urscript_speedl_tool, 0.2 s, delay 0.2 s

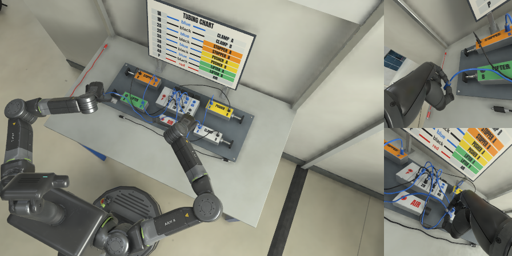R -34 1139 441, -5 100 3, 49 0 87, 2, tips 18 34 106, 19 57 108, 7 45 62, -10 44 55, -22 42 51. L -441 1140 612, -9 98 16, 7 17 -98, 1, tips 18 -35 106, 18 -57 107, 7 -45 62, -10 -43 56, -22 -42 50. Base. Camera 2094, 0 93 36, 100 0 0

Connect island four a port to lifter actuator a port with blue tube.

speedl(in_tool([0.043, 0.176, -0.008, -0.04, 0.68, 0.08]), a=5) # right
rq_move(254) # right
set_thumb([0.005, 0.018, -0.010]) # right
set_index([0.006, -0.011, -0.008]) # right
set_middle([0.000, 0.000, 0.000]) # right
set_ring([0.000, 0.000, 0.000]) # right
set_little([0.000, 0.000, 0.000]) # right
speedl(in_tool([0.151, 0.023, -0.014, 0.00, 0.56, -0.44]), a=5) # left
rq_move(255) # left
set_thumb([-0.006, 0.003, 0.006]) # left
set_index([0.000, 0.000, 0.000]) # left
set_middle([0.000, 0.000, 0.000]) # left
set_ring([0.000, 0.000, 0.000]) # left
set_little([0.000, 0.000, 0.000]) # left
set_base([0.000, 0.000, 0.00])
